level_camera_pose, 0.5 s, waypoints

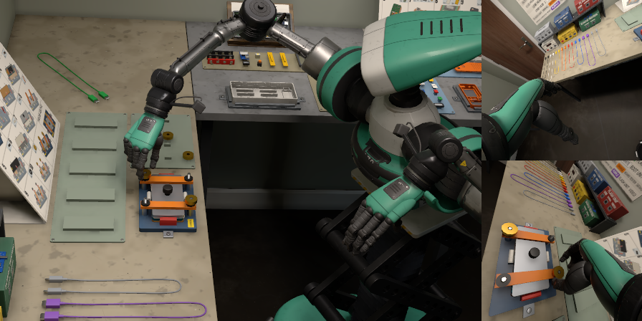R -117 1175 1585, 0 100 0, -45 0 -89, 24, tips 15 20 125, 15 74 126, 6 44 74, -10 40 66, -22 39 59. L 353 989 1181, -1 100 1, 88 0 47, 96, tips 15 12 123, 21 -106 124, 4 -106 125, -13 -107 122, -28 -104 102. Base. Camera 1247, 6 58 81, 100 -10 0
R471794646500600500455500411024t500500500i500500500m500500500r500500500l500500500 L588747545499600501588500547096t500500500i500500500m500500500r500500500l500500500 B500500500

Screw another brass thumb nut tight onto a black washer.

R470791647500600501513501401024
